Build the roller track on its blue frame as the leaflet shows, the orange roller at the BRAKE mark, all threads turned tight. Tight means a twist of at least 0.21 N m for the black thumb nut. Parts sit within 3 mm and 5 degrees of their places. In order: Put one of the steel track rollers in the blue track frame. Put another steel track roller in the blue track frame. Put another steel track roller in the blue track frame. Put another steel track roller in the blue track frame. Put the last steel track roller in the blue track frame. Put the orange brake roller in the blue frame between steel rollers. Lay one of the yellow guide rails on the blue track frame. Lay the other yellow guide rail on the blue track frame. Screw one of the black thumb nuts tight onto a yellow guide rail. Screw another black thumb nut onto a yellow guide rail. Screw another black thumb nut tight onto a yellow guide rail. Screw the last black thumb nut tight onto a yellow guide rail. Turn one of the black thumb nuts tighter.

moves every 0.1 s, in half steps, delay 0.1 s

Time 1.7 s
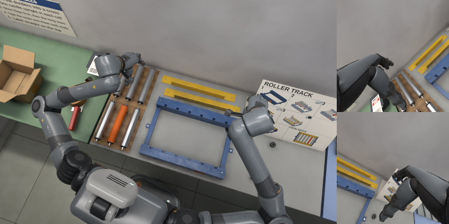C569 R574714332500600500547499588095t517487622i529606624m506607625r482607621e585718239 L462728385500600499454499411096t517513622i529394623m506393625r482393621e375727344

hold
R500496500 L500496500
R500484500e500484500 L500484500e500484500
R500468500e500468500 L500468500e500468500
R499452498e501456502 L499452498e501456502
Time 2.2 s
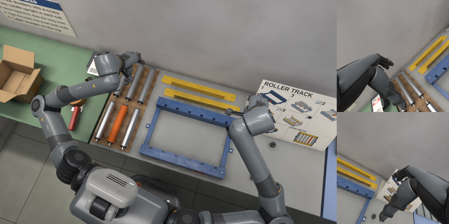C569 R574712333500600500547500588095t517487622i529606624m506607625r482607621e585717239 L462726385500600499454499411096t517513622i529394623m506393625r482393621e375726344

R499452498e500460504 L499452498e504460503
R500456500e499460503 L500456500e503460501
R500458500e500458500 L501458502e500458500
R500458500e500458500 L500460500e499458498
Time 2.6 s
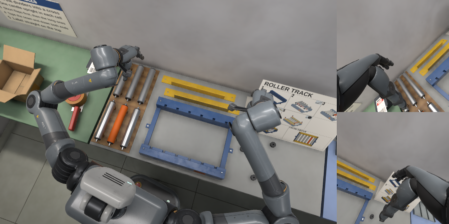C569 R574701332500600500547500588095t517487622i529606624m506607625r482607621e585708240 L462715385500600499454499411096t517513622i529394623m506393625r482393621e376717344

R500458500e500458500 L499458498e499458498
R500456500e499456498 L499456498e499456498
R499460498e500456496 L500460500e496456497
R499472498e501464493 L500472500e496464497
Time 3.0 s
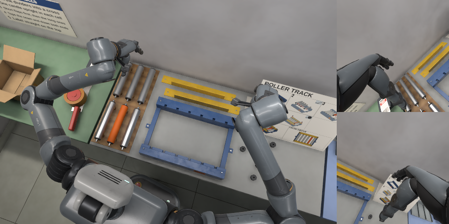C569 R574692332500600500547499588095t517487622i529606624m506607625r482607621e585698240 L462706385500600499454499411096t517513622i529394623m506393625r482393621e376708344

R500486500e500480496 L500486500e494482496
hold
hold
hold
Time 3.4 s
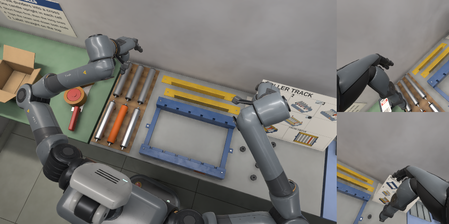C569 R574690332501600500547500588095t517487622i529606623m506607625r482607621e585693239 L462704385500600499454499411096t517513622i529394623m506393625r482393621e375703344

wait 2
Lr500501500
R500500500 Lr502518501
L500500500r504547491
Lr505562462
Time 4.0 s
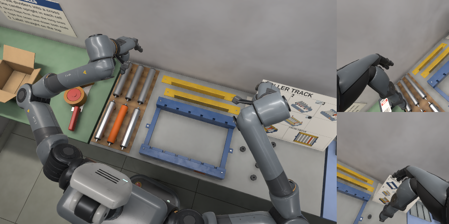C569 R574690332500600500547499588095t517487622i529606624m506607625r482607621e585693239 L462704385500600499454499411096t517513622i529394623m506393625r482398622e375703344

Lr503546446
hold
hold
Lr500500495
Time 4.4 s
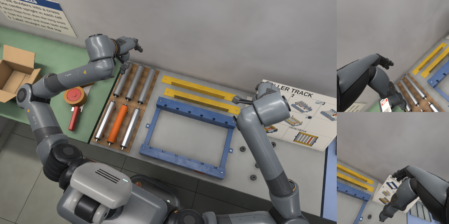C569 R574690332500600500547500588095t517487622i529606623m506607625r482607621e585693239 L462704385500600499454499411096t517513622i529394623m506393625r487460572e375703344

L500502500t500498501i500502501m500502500
L501512502500506500500t500493502i499507501m500508500
L504526507500514500500t500489502i499511501m500512500
L505552515500526500500t500490501i499512500m500512500
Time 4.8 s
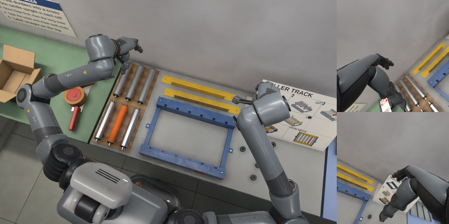C569 R574690332500600500547500588095t517487622i529606623m506607625r482607621e585693239 L462705385500600499452499412096t517511623i529397624m506396625r487460567e375703344

L506576522500538500500t500488500i499511500m500512500
L506592526500546500500t500490500i499512500m500512500
L507598528500548500500t500490500i499512500m500512500
L509600527502550499500t500493500i500499500m500506500
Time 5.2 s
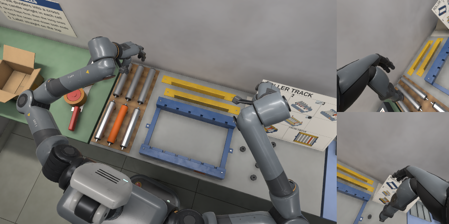C569 R574690332500600500547500588095t517487622i529606624m506607625r482607621e585693239 L464719389500600499431499427068t517496624i527412625m506412625r487460567e372711340

L509602527502550499500t500492500i500502500r500500499
L509602527500550500500t500501500i500502500m500502500
L510602529500550500500t500497500m500504500
L510600529502552499500t500499500i500501500m500501500
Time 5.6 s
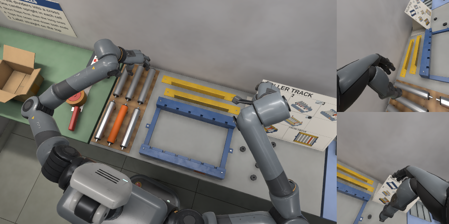C569 R574690332500600500547499588095t517487622i529606624m506607625r482607621e585693239 L466741395500600499410499457054t517488624i527417625m506418625r487460566e373719338

L509600527502552499500t501484498i500506499m500507498r500499499
L509600527502550499500t500499500i500502500m500501500r500500501
L509598527501550502500t500497500i500503500m500503500r500500501
L509596527501550502500t499505500i500499500m500498501
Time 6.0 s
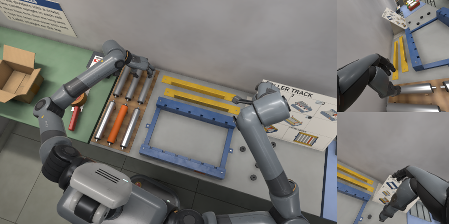C569 R574690332501600500547499588095t517487622i529606623m506607625r482607621e585693239 L468763401500600499400500494041t518480623i526422624m506424624r487460566e381726340

R500500500 L508588525502546499500
L505566520502534499500
L503540512502522499500
L500520504
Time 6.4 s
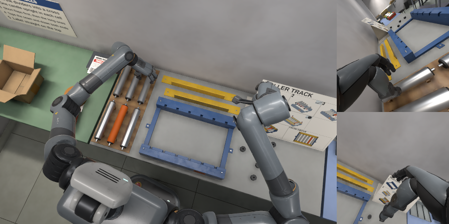C569 R574690333500600500547500588095t517487622i529606624m506607625r482607621e585693239 L469782406500600499403501526047t517485623i526422624m506422625r487460567e395730344

L498506501501502502500
L498500501501500502500
hold
hold
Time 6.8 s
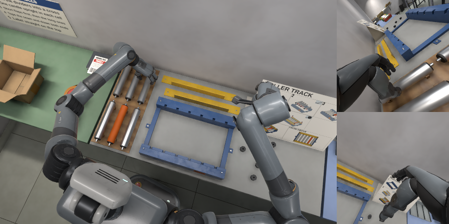C569 R574690332500600500547499588095t517487622i529606624m506607625r482607621e585693239 L469784406500600500405500530047t517485623i526421624m506422625r487460567e397730345

L497508499
L496518495
L495530494
L495536494
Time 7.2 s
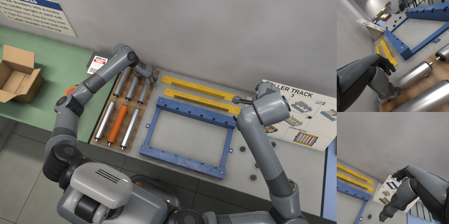C569 R574690332500600500547500588095t517487622i529606624m506607625r482607621e585693239 L469787406500600500405500530047t517485623i526421624m506422625r487460567e397730345

L496534495
L499528498t500497500i500502500m500503500
L499530498t500491500i499508500m500508500
L500534500t500498500i500502500m500501500
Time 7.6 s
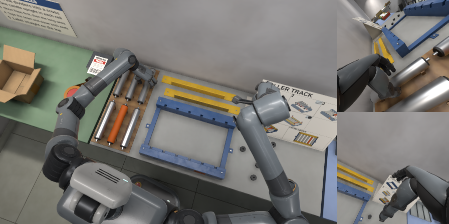C569 R574690332500600500547500588095t517487622i529606624m506607625r482607621e585693239 L468794405500600500405500530045t517484623i526422624m506423625r487460567e398733343

L500530500t501491499i500504500m500503499r500500499
L500518500t501481496i499508499m500508497r500500497
L500508500t503469491i499515497m500515495
Lt503471490i499515496m500515495r500500497
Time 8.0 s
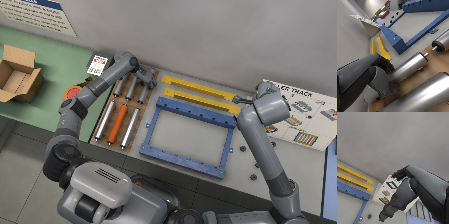C569 R574690332500600500547500588095t517487622i529606624m506607625r482607621e585693239 L468799405500600500405500530032t517476623i526427624m506427624r487460565e400734343

Lt503470490i499516496m500516495r500500497
Lm500516495r500500497
Lr500500497
Lr500500497
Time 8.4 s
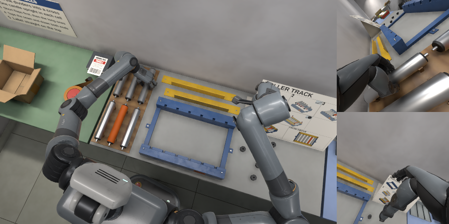C569 R574690332500600500547499588095t517487622i529606624m506607625r482607621e585693239 L468799405500600500405500530031t517476623i526428624m506428624r487460561e400734343

L497500499
L497488499t504469489r500499497
L500472500
L505444497
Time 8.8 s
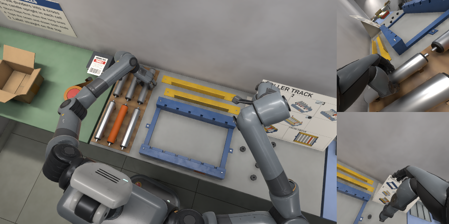C569 R574690333500600500547500588095t517487622i529606624m506607625r482607621e585693239 L468798405500600500405500530031t517476623i526428624m506428624r487459558e399734343

L513422489t504470489r500499499
L531412472
L549420454
L566448439t503471490i499515497m500515496r500499499e494496501
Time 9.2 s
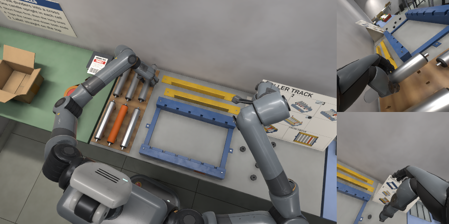C569 R573690332500600500547500588095t517487622i529606623m506607625r482607621e585693239 L473782401500600500405500530031t517476623i526428624m506428624r487458557e395732343

L577472431
L582488426
L581496425t503473491i499514496m500514495
L581498425t503475492i499513497m500513496
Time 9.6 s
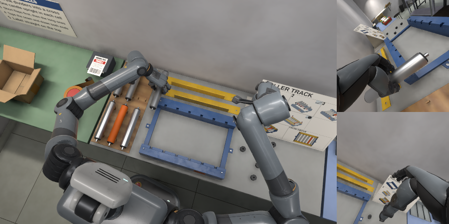C569 R574690333500600500547500588095t517487622i529606623m506607625r482607621e585694239 L489777386499600500405499530031t517476623i526428625m506428624r486457556e396733343

L582496426t503476493i499512497
L582498426m500512496
L581498425t503477493
L581498425i499511497
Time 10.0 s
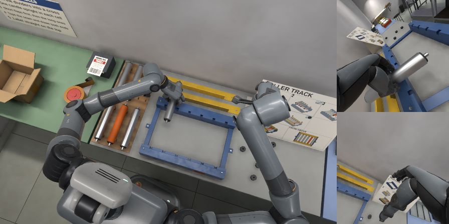C569 R574690332500600500547500588095t517487622i529606624m506607625r482607621e585693239 L507777370499600500405500530032t517476623i526428625m506428624r486457556e404736342

L582496426
L581498425t502475492i499512497
L579498425t503473492i499513497m500513496
L579498425t503473491i499514497m500514495
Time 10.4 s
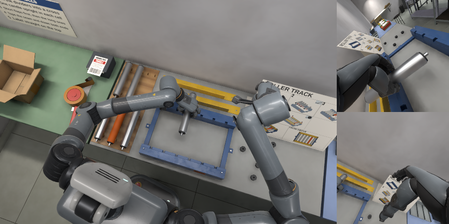C569 R574690332501600500547500588095t517487622i529606624m506607625r482607621e585693239 L524777354499600500405499530031t517476623i526428624m506428624r486457556e415739341

L582496426
L581498425
L581498425
L579504425
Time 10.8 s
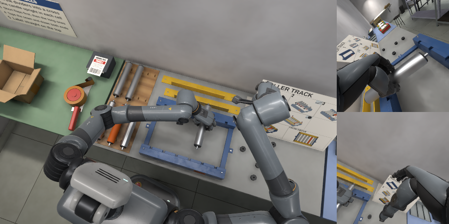C569 R574690332501600500547500588095t517487622i529606623m506607625r482607621e585693239 L542777338499600500405499530031t517476623i526428624m506428624r486457556e430740338

L578510428e567480487
L572520433e563476487
L560528446
L538528464
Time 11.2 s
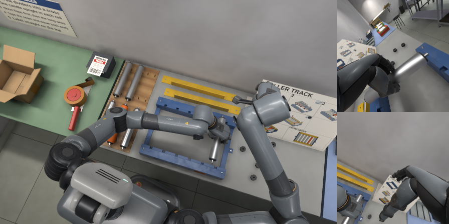C569 R574690332500600500547500588095t517487622i529606624m506607625r482607621e585693239 L558781323499600500405499530031t517476623i526428624m506428624r486457556e445737334

L518518482t502474492i499513497m500513496
L505506496
hold
hold
